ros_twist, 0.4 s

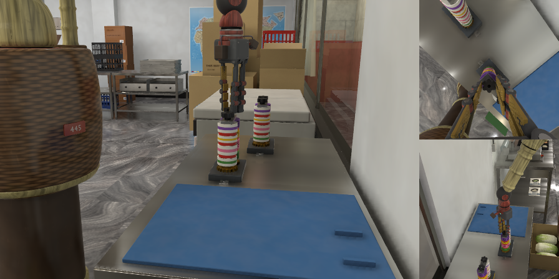R 429 357 194, 0 0 -100, 95 -32 0, 36. Base. Camera 935 -570 361, -51 82 -25, 85 53 0

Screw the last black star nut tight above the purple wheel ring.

twist: {linear: {x: 0.001, y: 0.001, z: -0.002}, angular: {x: 0.00, y: 0.00, z: 0.48}}
gripper: {position: 0.047}
cmd_vel: {linear: {x: 0.000, y: 0.000}, angular: {z: 0.000}}
